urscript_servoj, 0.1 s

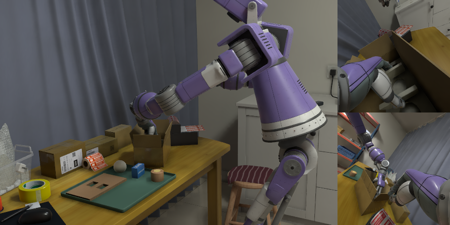R joints 29 51 -11 98 115 -56 -69, 468 -205 222, 25 52 -82, 36 74 57, 0, tips 15 42 123, 24 50 125, 6 50 125, -10 41 60. L joints 75 22 -75 63 87 -56 -41, 519 36 63, -13 7 -99, -29 95 11, 83, tips 15 2 124, 23 -96 125, 6 -96 125, -11 -43 56. Torso joints 483. Base. Camera -400 1697 682, 43 -87 -24, -90 -44 -3
servoj([0.5062, 0.8860, -0.1911, 1.7035, 2.0125, -0.9723, -1.2119]) # right
rq_move(255) # right
set_thumb([0.015, 0.042, 0.123]) # right
set_index([0.024, 0.050, 0.125]) # right
set_middle([0.006, 0.050, 0.125]) # right
set_ring([-0.010, 0.041, 0.060]) # right
servoj([1.3161, 0.3884, -1.3068, 1.1026, 1.5099, -0.9715, -0.7233]) # left
rq_move(34) # left
set_thumb([0.015, 0.002, 0.124]) # left
set_index([0.023, -0.096, 0.125]) # left
set_middle([0.006, -0.096, 0.125]) # left
set_ring([-0.011, -0.043, 0.056]) # left
set_torso([0.483])
set_base([0.000, 0.000, 0.0000])

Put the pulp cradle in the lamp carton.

set_thumb([0.016, 0.044, 0.123]) # right
set_index([0.023, 0.048, 0.124]) # right
set_middle([0.006, 0.049, 0.124]) # right
servoj([1.3355, 0.3332, -1.2933, 1.0001, 1.5716, -1.0635, -0.9323]) # left
rq_move(73) # left
set_thumb([0.016, -0.010, 0.126]) # left
set_index([0.023, -0.086, 0.126]) # left
set_middle([0.006, -0.091, 0.125]) # left
